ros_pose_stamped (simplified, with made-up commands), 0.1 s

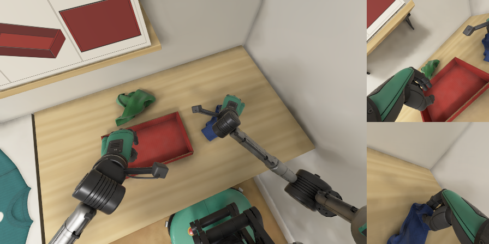R 522 -173 46, 11 -15 -98, 67 -72 19, 6, tips 16 37 123, 21 59 125, 4 59 125, -13 55 121, -28 56 109. L 467 192 178, 7 -2 -100, -97 21 -8, 18, tips 15 -30 124, 21 -63 125, 4 -63 125, -13 -64 122, -28 -66 109. Base. Camera 300 103 676, 35 -14 -93, -38 -93 0
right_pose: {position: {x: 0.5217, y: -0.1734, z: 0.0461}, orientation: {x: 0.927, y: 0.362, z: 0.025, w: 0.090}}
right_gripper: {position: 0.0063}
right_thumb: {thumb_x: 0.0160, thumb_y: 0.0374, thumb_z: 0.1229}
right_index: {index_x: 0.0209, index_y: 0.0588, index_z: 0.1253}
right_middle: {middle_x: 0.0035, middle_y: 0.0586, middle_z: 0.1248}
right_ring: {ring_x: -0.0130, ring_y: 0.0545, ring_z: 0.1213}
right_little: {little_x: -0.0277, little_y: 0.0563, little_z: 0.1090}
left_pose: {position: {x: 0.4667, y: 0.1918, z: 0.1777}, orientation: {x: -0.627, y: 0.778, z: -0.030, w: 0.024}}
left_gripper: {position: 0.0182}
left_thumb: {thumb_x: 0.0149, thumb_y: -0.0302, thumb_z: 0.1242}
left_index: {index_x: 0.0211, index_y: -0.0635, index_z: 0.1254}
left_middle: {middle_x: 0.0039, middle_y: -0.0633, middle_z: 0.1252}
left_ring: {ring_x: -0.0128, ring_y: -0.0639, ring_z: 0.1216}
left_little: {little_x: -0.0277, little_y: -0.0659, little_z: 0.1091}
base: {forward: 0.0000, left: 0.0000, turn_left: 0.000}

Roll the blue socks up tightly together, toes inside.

right_pose: {position: {x: 0.5271, y: -0.1760, z: 0.0487}, orientation: {x: 0.906, y: 0.395, z: 0.052, w: 0.143}}
right_gripper: {position: 0.0000}
right_thumb: {thumb_x: 0.0165, thumb_y: 0.0435, thumb_z: 0.1208}
right_index: {index_x: 0.0209, index_y: 0.0527, index_z: 0.1232}
right_middle: {middle_x: 0.0037, middle_y: 0.0561, middle_z: 0.1238}
right_ring: {ring_x: -0.0129, ring_y: 0.0544, ring_z: 0.1211}
right_little: {little_x: -0.0277, little_y: 0.0553, little_z: 0.1090}
left_pose: {position: {x: 0.4668, y: 0.1918, z: 0.1777}, orientation: {x: -0.627, y: 0.778, z: -0.030, w: 0.024}}
left_gripper: {position: 0.0181}
left_thumb: {thumb_x: 0.0155, thumb_y: -0.0301, thumb_z: 0.1242}
left_middle: {middle_x: 0.0045, middle_y: -0.0639, middle_z: 0.1248}
left_ring: {ring_x: -0.0128, ring_y: -0.0633, ring_z: 0.1213}
left_little: {little_x: -0.0276, little_y: -0.0663, little_z: 0.1095}
base: {forward: 0.0000, left: -0.0001, turn_left: 0.000}
